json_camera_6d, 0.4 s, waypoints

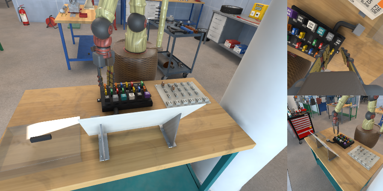R -193 -56 814, -8 78 61, -66 42 -63, 42. Camera 606, 9 -78 -61
{"arm": {"position": [-0.193, -0.056, 0.814], "rotation": [0.750, 0.455, -0.481, -0.657, 0.421, -0.626], "gripper": 0.042}}

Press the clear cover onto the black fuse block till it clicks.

{"arm": {"position": [-0.313, -0.006, 0.734], "rotation": [0.961, 0.231, -0.153, -0.261, 0.570, -0.779], "gripper": 0.042}}
